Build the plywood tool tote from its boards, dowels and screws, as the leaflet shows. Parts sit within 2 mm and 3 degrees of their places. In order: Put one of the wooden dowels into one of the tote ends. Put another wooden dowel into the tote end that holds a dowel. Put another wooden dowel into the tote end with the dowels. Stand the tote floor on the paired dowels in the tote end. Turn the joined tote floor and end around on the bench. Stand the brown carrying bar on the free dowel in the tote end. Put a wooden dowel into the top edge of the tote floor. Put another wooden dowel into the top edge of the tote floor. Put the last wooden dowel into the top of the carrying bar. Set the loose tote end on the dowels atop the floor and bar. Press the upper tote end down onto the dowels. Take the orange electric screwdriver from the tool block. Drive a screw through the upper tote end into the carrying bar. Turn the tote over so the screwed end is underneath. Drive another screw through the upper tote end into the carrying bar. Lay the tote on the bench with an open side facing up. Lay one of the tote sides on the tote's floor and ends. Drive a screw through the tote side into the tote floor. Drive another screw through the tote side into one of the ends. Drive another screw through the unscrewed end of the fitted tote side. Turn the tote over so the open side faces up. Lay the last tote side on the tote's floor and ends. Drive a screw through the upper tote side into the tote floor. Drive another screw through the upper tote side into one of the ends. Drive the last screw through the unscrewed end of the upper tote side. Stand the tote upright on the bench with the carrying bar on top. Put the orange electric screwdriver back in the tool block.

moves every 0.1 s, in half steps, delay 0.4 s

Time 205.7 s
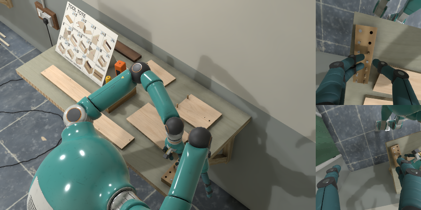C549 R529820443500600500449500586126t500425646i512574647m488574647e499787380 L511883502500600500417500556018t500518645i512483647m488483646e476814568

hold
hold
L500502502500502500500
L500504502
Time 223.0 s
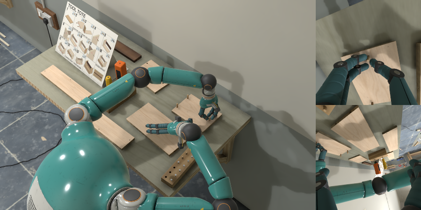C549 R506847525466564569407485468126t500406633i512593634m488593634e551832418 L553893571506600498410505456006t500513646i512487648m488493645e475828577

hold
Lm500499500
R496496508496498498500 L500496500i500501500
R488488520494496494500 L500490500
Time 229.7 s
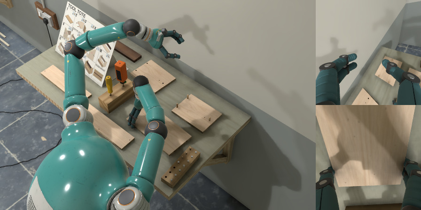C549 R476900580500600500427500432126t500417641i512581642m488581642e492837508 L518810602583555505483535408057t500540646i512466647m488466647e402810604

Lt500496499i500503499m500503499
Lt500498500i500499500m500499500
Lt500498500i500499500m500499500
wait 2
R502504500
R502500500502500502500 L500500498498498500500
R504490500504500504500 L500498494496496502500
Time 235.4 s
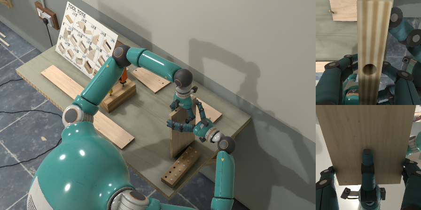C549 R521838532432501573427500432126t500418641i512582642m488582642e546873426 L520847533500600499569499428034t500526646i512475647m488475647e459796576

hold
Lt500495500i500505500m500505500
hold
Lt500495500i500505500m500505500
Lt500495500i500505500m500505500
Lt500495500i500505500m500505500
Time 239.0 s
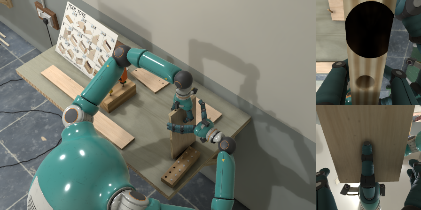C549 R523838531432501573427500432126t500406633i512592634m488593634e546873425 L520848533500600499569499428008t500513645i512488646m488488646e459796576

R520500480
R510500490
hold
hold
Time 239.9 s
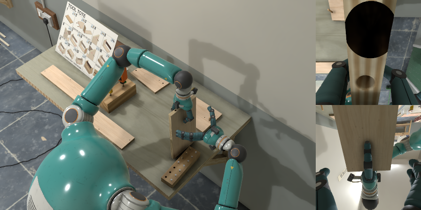C549 R531838522432501573427500432126t500406633i512592634m488593634e546873419 L520848533500600499569499428008t500513645i512488646m488488646e459796576

R509524538525482459500t500512504i500486504m500488505 L500464512
R511528542529480453500t500509502i500488502m500488503 L501464524
R511530544531478451500t500504501i500488501m500490501 L501468536502498500500
R509530546531478451500i500487500m500487500 L501474548
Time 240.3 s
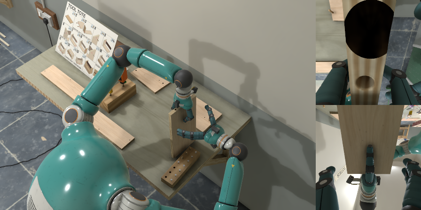C549 R532840525428503569431513428126t500419642i512581643m488582642e547873427 L520845533500600499569499428008t500513645i512488646m488488646e459795576

R509530546531478451500t500503500i500487500m500487500 L503482560
R509530544531478451500t500509500i500488500m500488500 L503488568
R509530544531478451500t500511499i500487500m500487500 L504492574500498500500e480504520
R509530544531478451500t500510499i500487500m500487500 L504490574e480504518
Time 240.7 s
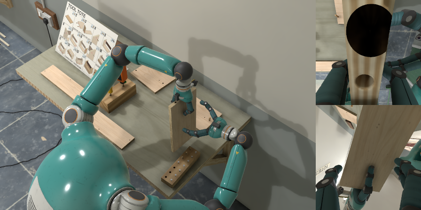C549 R534847534421515559454549426119t500429646i512564646m488567646e547869443 L521839539500600500570500428008t500513645i512488646m488488646e457794577

R509528544531478451500t500509500i500488500m500487500 L502488572e484506516
R509528542531478451500t500509500i500495500m500495500 L502488574e486508514
R509528542531478449500t500510500i500496500m500495500 L502488574500498498500t500467479i500528484e488504512
R509530544531478449500t500511500m500496500 L502486574
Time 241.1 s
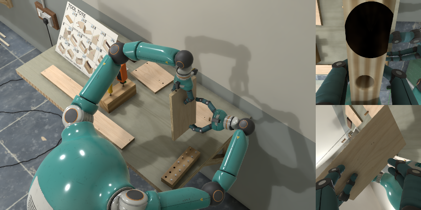C549 R536854543420532550489575435093t500439645i512548646m488551646e545861457 L521837554500600500571500429008t500513645i512488646m488488646e453795581

R507528544533478451500t500511500 L502484572
R507530542533476451500t500501500i500497500 L502484572502498500500
R507530540531476451500t500508499i500491499m500491499 L502482572
R507530542531478451500t500502500i500499500m500499500 L499482570
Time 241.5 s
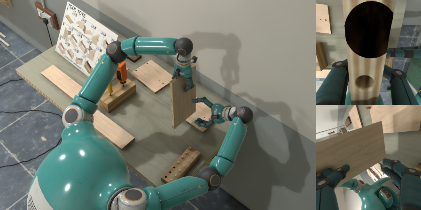C549 R539860552426550546529584455073t500450645i512540646m488542646e542854467 L522835570500600499571499430008t500513645i512488646m488488646e451797584

R509530542533478451500t500512499i500494499m500493499 L499486564
R509530542533478451500t500501501i500504501m500503501 L499490556
R507530540531478451500 L501496544
R507530540531478451500 L501504534502498500500
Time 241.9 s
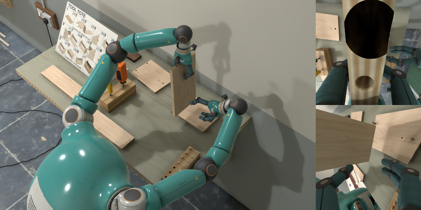C549 R541867561439564547564575482059t500459645i512534646m488535646e539851473 L522832586500600500572499431008t500513645i512488646m488488646e452798585

R507532540533478451500i500502500m500502500 L498512522
R507530540531478453500 L498516510
R507528536527480457500 L500516504
R505522530523484466500 L500514500
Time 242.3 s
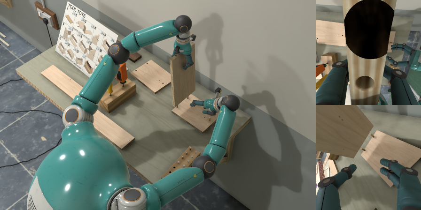C549 R543874570455572553588547510058t500462646i512537647m488537647e538852474 L523831597500600500572500431008t500513645i512488646m488488646e454800584

R504518520517488476500 L500510498
R502510512512494484500 L500504498
hold
R500500500502500498500
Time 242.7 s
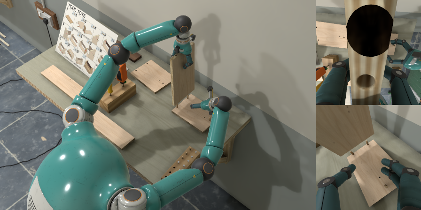C549 R545881578470572562594512531060t500461646i512538647m488538647e537857474 L522835600500600501572500431008t500513645i512488646m488488646e453801586

hold
hold
hold
hold
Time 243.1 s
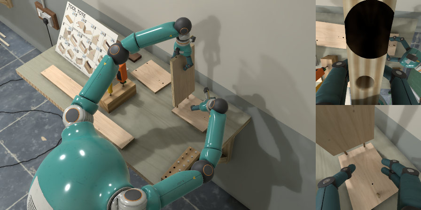C549 R546883581475571566593500535060t500461646i512538647m488538647e537858473 L523836600500600501572500431008t500513645i512488646m488488646e453802586

hold
L500498500
L498500500
L498502500500500502500
L498502500502502502500
L498500500502502502500
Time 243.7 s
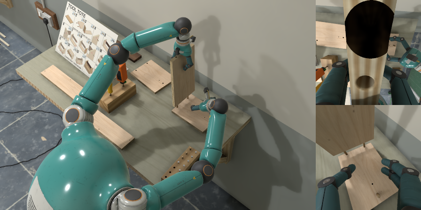C549 R546883581475571566593500536060t500461646i512538647m488538647e537859473 L523836600500600501572500431008t500513645i512488646m488488646e453802586

L498500500
hold
hold
hold
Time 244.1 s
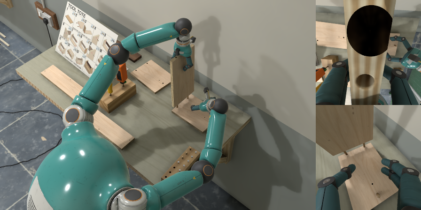C549 R546883581475571566593500535060t500461646i512538647m488538647e537859473 L522837600499600501572502430008t500513645i512488646m488488646e453802587

hold
hold
hold
L498500498
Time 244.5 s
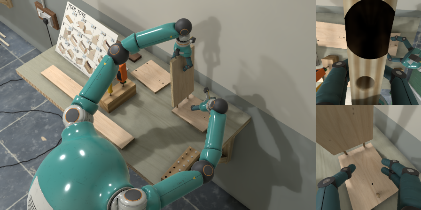C549 R546883581475571566593500535060t500461646i512538647m488538647e537859473 L522837600499600501572502430008t500513645i512488646m488488646e453802587

L498502498502500500500
L498504500
L500504500
L500506500
L500506498
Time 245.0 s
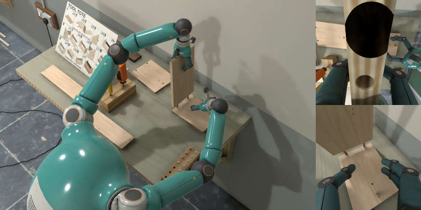C549 R546883581475571566593500536060t500461646i512538647m488538647e537859473 L522838600499600502572502430008t500513645i512488646m488488646e452802587

L498506498
L498504498
L500504500
L500504500
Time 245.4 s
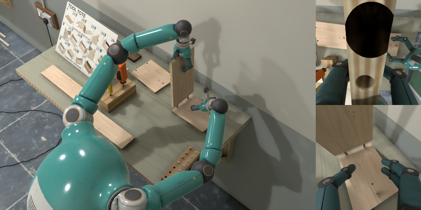C549 R546883581475571566593500536060t500461646i512538647m488538647e537859473 L522839600499600502572502430008t500513645i512488646m488488646e452803588

L500504500
hold
hold
hold
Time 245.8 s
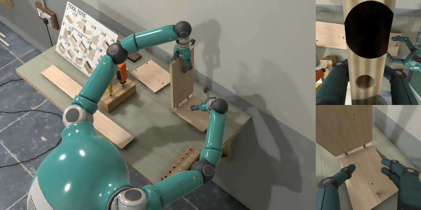C549 R546882581475571566593500535060t500461646i512538647m488538647e537859473 L522840600499600502572502431008t500513645i512488646m488488646e451803588

L500508500
L500518500
L498526502
L498530502
L498528502
L500528502t500468480i500529484m500527486
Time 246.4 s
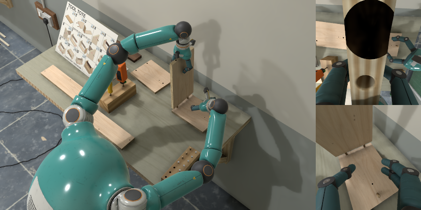C549 R546882580475571566593500535060t500461646i512538647m488538647e537859473 L522841599499600502572502431008t500513645i512488646m488488646e451804589

L498530502t500466478i500527486
L498532502
L498532502
L498534502
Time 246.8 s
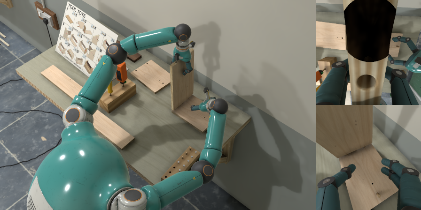C549 R546882580475571566593500535060t500461646i512538647m488538647e537859473 L522844599500600503572502430008t500513644i512488646m488488646e450805590

L498534502
L498536502
L496536502
L496536502
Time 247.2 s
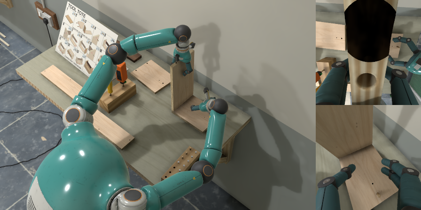C549 R545882580475571566593500535060t500461646i512538647m488538647e537859473 L522845600500600503572502431008t500512644i512487646m488488646e450805591

L496536502
L498538502
hold
hold
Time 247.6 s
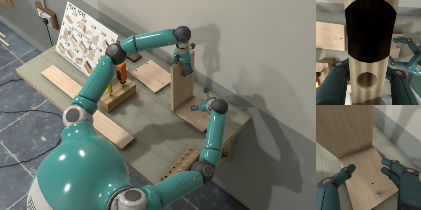C549 R545882580475571566593500535060t500461646i512538647m488538647e537859473 L522846600501600503572502431008t500512644i512487646m488487645e450806591

L496536502
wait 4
L496534504
hold
hold
hold
R502498502 L498528502
R504492500 L498520502
R504482496 L498502502
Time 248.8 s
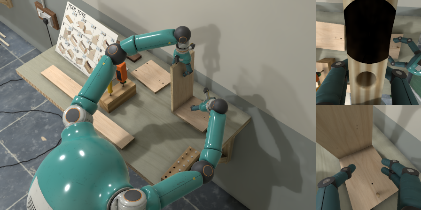C549 R545882580475570566593500536060t500461646i512538647m488538647e537859473 L522846599501600503572502430008t500512644i512487646m488487645e450806591

R504472492498500500500 L498480502
R506462486498502500500 L500456500
R506452482498502500500 L500432500
R506444478498502500500 L500428498
R507436476498502500500 L500426496
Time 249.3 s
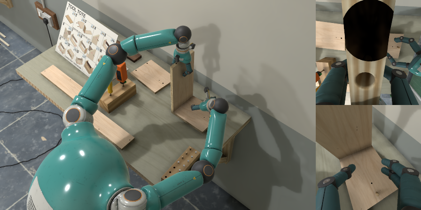C549 R546880580475571566594500535060t500461646i512538647m488538647e538857473 L522846600499600502572503431008t500512644i512487646m488487646e451805590

R509434474498502500500 L500432498500502500500
R509432474496502498500 L498438496500506500500
R509434474496502498500 L494450494500514500500
R509432476498504500500e502464496 L488460492500524498500e496478484
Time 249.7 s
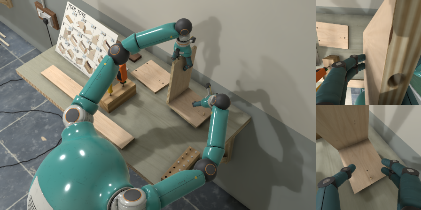C549 R547869576476572565594501534060t500461646i512538647m488538647e541850470 L522833600499600503572503430008t500513645i512488646m488488646e455800584

R507434476498504500500e504466498 L486470490498532500500e484480494
R507432474496502500500e500460498 L484476488498538500500e480482500
R509430474496502500500 L482480484498542500500e476482505
R509436474 L482482484498542500500e476488505
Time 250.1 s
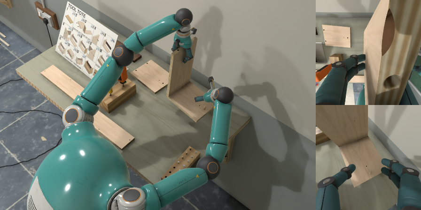C549 R550854570478573564595501532060t500461646i512538647m488538647e542842468 L521822599498600503566503425008t500513645i512488646m488488646e458796578

R509434474498504498500 L482482480498542500500e476488506
R509438472496504498500 L483488474498542500500t500465477i500526487m500526487e476490508
R509444466496504498500 L483494470498540500500e474494513
R511454460496504498500 L483498466496540500500e476498514
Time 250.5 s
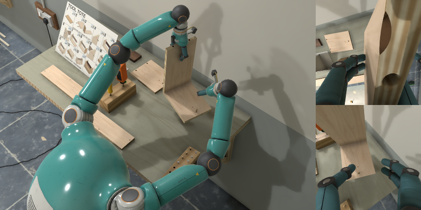C549 R552839565479575563595502530060t500461646i512538647m488538647e542833468 L518817597499600502542503409008t500513645i512488646m488488646e453792579

R513464452494506498500 L483498462496542500500e476498514
R515476446494508498500 L485500460498542500500e480498512
R515492444494508500500 L487500456498540500500e486500508
R513508444494506500500 L491502452498540502500e492502504
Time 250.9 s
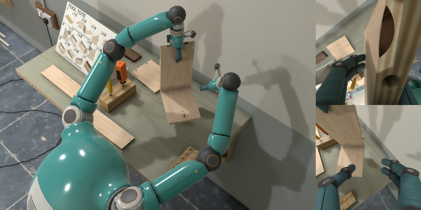C549 R554826558482576562596501527060t500461646i512538647m488538647e542825465 L514816591499600502513502401008t500513645i512488646m488488646e448791581

R511520450494506498500 L499502444498540502500e500498496
R511532454494506498500 L505502438498542500500
R507544460494506500500 L509502430496542500500
R505552468496504500500 L512504428496540502500
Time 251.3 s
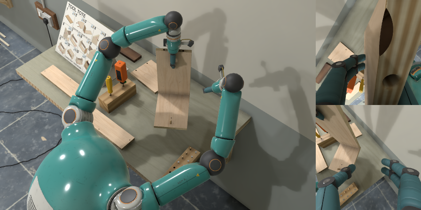C549 R557822547486579560598502522060t500461646i512538647m488538647e545824457 L511817582499600501482501402008t500513645i512488646m488488646e444791584

R503562474496504500500 L513506430498538502500
R504570478 L511510436498536500500
R502570480498502500500 L507518452498528500500
R500572480498502498500 L505528466498520502500e508508500
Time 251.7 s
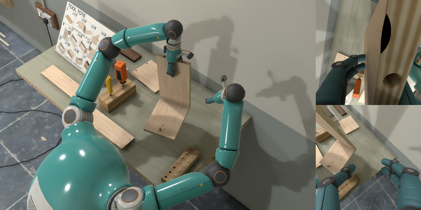C549 R559830537489581557598501517060t500461646i512538647m488538647e549831448 L512818568499600500452500412008t500513645i512488646m488488646e447790582

R502570480498504498500 L502540482e502510508
R502572480496504500500 L500546492e496514514
R502570480 L498550500498500500500t500464476i500525488e496518518
R500570482498502500500 L498550500e496518518
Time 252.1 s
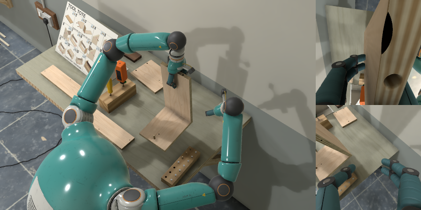C549 R559845532490583556599501515060t500461646i512538647m488538647e552841440 L515822556499600500433499426008t500513645i512488646m488488646e450791580

R502568480498502500500 L500544500
R502568482496502500500 L500536500
R502562482496502500500 L498530500
R502552486498504500500 L498524500
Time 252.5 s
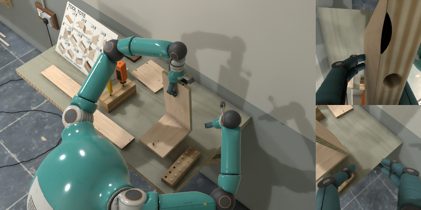C549 R559860528492584554599501513060t500461646i512538647m488538647e552850433 L515833555499600499431499428008t500513645i512488646m488488646e449795584

R500542488 L500518500
R500534490 L500514500500500502500
R500522494 L498510498
R500512496 L498508498
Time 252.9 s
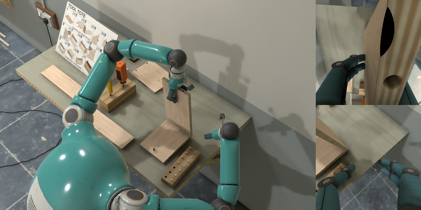C549 R560874524493585552599501511060t500461646i512538647m488538647e551857427 L515842555499600499431499428008t500513645i512488646m488488646e449798587

hold
R500502498
hold
hold
